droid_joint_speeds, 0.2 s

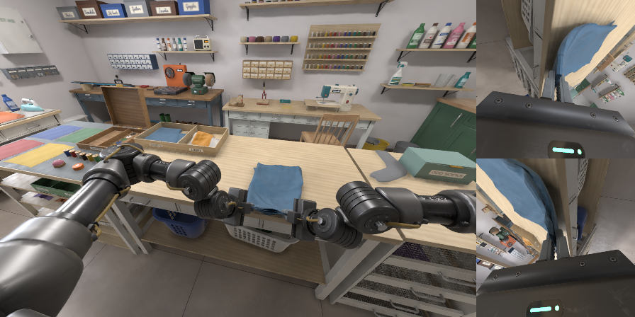R joints 89 29 -98 129 -57 -47 77, 514 -63 971, 60 42 -69, -75 -1 -66, 6. L joints 83 28 -90 129 -67 -48 81, 514 63 972, 61 -40 -68, 75 1 66, 6. Torso joints 737. Base. Camera 137 20 1451, 80 19 -57, 23 -97 0

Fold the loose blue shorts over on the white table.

[0.35, -0.05, 0.03, 0.17, -0.28, 0.44, 0.57, 0.94, 0.39, -0.08, -0.01, 0.17, -0.26, 0.48, 0.61, 0.94, -0.008, 0.000, 0.000, 0.00]
